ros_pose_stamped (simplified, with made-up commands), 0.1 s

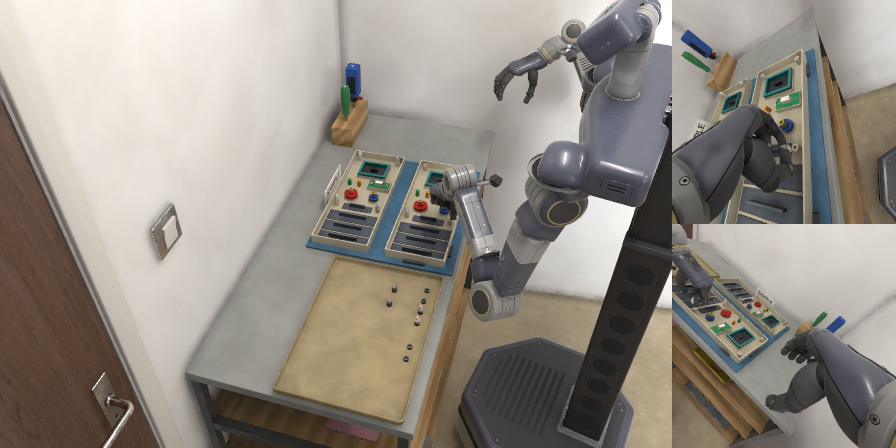R 354 -387 230, 11 22 -97, 84 50 21, 66, tips 14 6 125, 21 87 126, 4 87 125, -12 88 122, -28 89 109. L 380 -6 57, -1 1 -100, -60 80 1, 1, tips 18 -34 106, 19 -56 108, 6 -45 63, -10 -43 56, -22 -42 51. Base. Camera -84 1281 1228, 41 -63 -66, -86 -51 -5
right_pose: {position: {x: 0.3538, y: -0.3868, z: 0.2304}, orientation: {x: -0.483, y: -0.867, z: -0.125, w: 0.008}}
right_gripper: {position: 0.0658}
right_thumb: {thumb_x: 0.0144, thumb_y: 0.0064, thumb_z: 0.1247}
right_index: {index_x: 0.0210, index_y: 0.0873, index_z: 0.1256}
right_middle: {middle_x: 0.0040, middle_y: 0.0873, middle_z: 0.1251}
right_ring: {ring_x: -0.0124, ring_y: 0.0879, ring_z: 0.1217}
right_little: {little_x: -0.0279, little_y: 0.0894, little_z: 0.1092}
left_pose: {position: {x: 0.3804, y: -0.0057, z: 0.0569}, orientation: {x: 0.318, y: -0.948, z: -0.004, w: 0.003}}
left_gripper: {position: 0.0014}
left_thumb: {thumb_x: 0.0177, thumb_y: -0.0342, thumb_z: 0.1063}
left_index: {index_x: 0.0185, index_y: -0.0561, index_z: 0.1081}
left_middle: {middle_x: 0.0062, middle_y: -0.0450, middle_z: 0.0631}
left_ring: {ring_x: -0.0102, ring_y: -0.0434, ring_z: 0.0562}
left_little: {little_x: -0.0222, little_y: -0.0421, little_z: 0.0513}
base: {forward: 0.0000, left: 0.0000, turn_left: 0.000}

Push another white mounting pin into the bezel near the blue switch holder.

right_pose: {position: {x: 0.3532, y: -0.3866, z: 0.2307}, orientation: {x: -0.483, y: -0.867, z: -0.125, w: 0.008}}
right_gripper: {position: 0.0662}
right_thumb: {thumb_x: 0.0145, thumb_y: 0.0061, thumb_z: 0.1247}
right_index: {index_x: 0.0210, index_y: 0.0872, index_z: 0.1257}
right_middle: {middle_x: 0.0041, middle_y: 0.0871, middle_z: 0.1253}
right_ring: {ring_x: -0.0125, ring_y: 0.0886, ring_z: 0.1217}
right_little: {little_x: -0.0272, little_y: 0.0903, little_z: 0.1087}
left_pose: {position: {x: 0.3826, y: -0.0125, z: 0.0445}, orientation: {x: 0.316, y: -0.949, z: -0.003, w: -0.001}}
left_gripper: {position: 0.0000}
left_thumb: {thumb_x: 0.0184, thumb_y: -0.0412, thumb_z: 0.1024}
left_index: {index_x: 0.0199, index_y: -0.0492, index_z: 0.1041}
left_middle: {middle_x: 0.0061, middle_y: -0.0452, middle_z: 0.0638}
left_ring: {ring_x: -0.0103, ring_y: -0.0427, ring_z: 0.0565}
left_little: {little_x: -0.0216, little_y: -0.0418, little_z: 0.0520}
base: {forward: 0.0000, left: -0.0001, turn_left: 0.000}
